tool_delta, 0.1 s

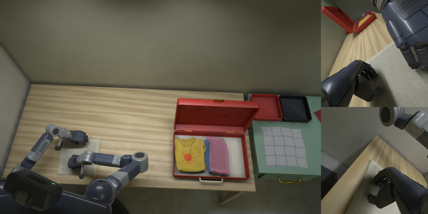R -486 1653 423, 0 100 1, -100 0 9, 32, tips 15 24 124, 21 70 125, 4 70 125, -13 71 122, -27 73 109. L -488 1653 584, 1 100 1, -100 1 -5, 32, tips 15 -23 124, 21 -70 125, 4 -70 125, -13 -71 122, -27 -73 109. Base. Camera 2450, 2 89 46, 100 -3 0

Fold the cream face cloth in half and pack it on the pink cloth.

R499499503500500500501t500500501i500500500m500501501r500500500l500500500 L501501503500500500499t499499500i501499500m500500500r500500500l500500500 B500500500
